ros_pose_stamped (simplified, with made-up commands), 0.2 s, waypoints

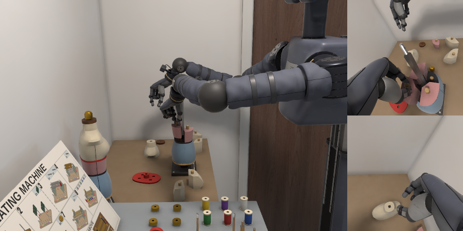R 620 -431 261, 15 21 -97, 82 -58 0, 10, tips 15 29 124, 15 65 126, 6 43 74, -10 40 66, -22 39 60. L 516 -204 241, -16 -14 -98, -65 76 0, 1, tips 15 -36 124, 16 -57 126, 7 -45 63, -10 -43 56, -22 -42 51. Base. Camera 488 1152 680, 3 -96 -29, -100 -2 -3
right_pose: {position: {x: 0.6197, y: -0.4311, z: 0.2610}, orientation: {x: -0.880, y: -0.457, z: -0.114, w: 0.061}}
right_gripper: {position: 0.0102}
right_thumb: {thumb_x: 0.0154, thumb_y: 0.0290, thumb_z: 0.1242}
right_index: {index_x: 0.0154, index_y: 0.0651, index_z: 0.1257}
right_middle: {middle_x: 0.0061, middle_y: 0.0432, middle_z: 0.0738}
right_ring: {ring_x: -0.0099, ring_y: 0.0400, ring_z: 0.0661}
right_little: {little_x: -0.0215, little_y: 0.0389, little_z: 0.0598}
left_pose: {position: {x: 0.5158, y: -0.2042, z: 0.2407}, orientation: {x: 0.345, y: -0.933, z: 0.038, w: 0.099}}
left_gripper: {position: 0.0006}
left_thumb: {thumb_x: 0.0147, thumb_y: -0.0355, thumb_z: 0.1242}
left_index: {index_x: 0.0158, index_y: -0.0574, index_z: 0.1257}
left_middle: {middle_x: 0.0067, middle_y: -0.0449, middle_z: 0.0632}
left_ring: {ring_x: -0.0101, ring_y: -0.0429, ring_z: 0.0559}
left_little: {little_x: -0.0220, little_y: -0.0417, little_z: 0.0508}
base: {forward: 0.0000, left: 0.0000, turn_left: 0.000}

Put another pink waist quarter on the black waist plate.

right_pose: {position: {x: 0.6197, y: -0.4307, z: 0.2612}, orientation: {x: -0.877, y: -0.460, z: -0.118, w: 0.064}}
right_gripper: {position: 0.0112}
right_thumb: {thumb_x: 0.0154, thumb_y: 0.0286, thumb_z: 0.1243}
right_index: {index_x: 0.0151, index_y: 0.0648, index_z: 0.1257}
right_middle: {middle_x: 0.0061, middle_y: 0.0434, middle_z: 0.0737}
right_ring: {ring_x: -0.0100, ring_y: 0.0401, ring_z: 0.0658}
right_little: {little_x: -0.0213, little_y: 0.0389, little_z: 0.0599}
left_pose: {position: {x: 0.5092, y: -0.2072, z: 0.2367}, orientation: {x: 0.397, y: -0.912, z: 0.049, w: 0.091}}
left_gripper: {position: 0.0003}
left_thumb: {thumb_x: 0.0157, thumb_y: -0.0448, thumb_z: 0.1213}
left_index: {index_x: 0.0172, index_y: -0.0485, index_z: 0.1226}
left_middle: {middle_x: 0.0066, middle_y: -0.0448, middle_z: 0.0630}
left_ring: {ring_x: -0.0102, ring_y: -0.0431, ring_z: 0.0559}
left_little: {little_x: -0.0210, little_y: -0.0401, little_z: 0.0523}
base: {forward: 0.0001, left: 0.0000, turn_left: 0.000}
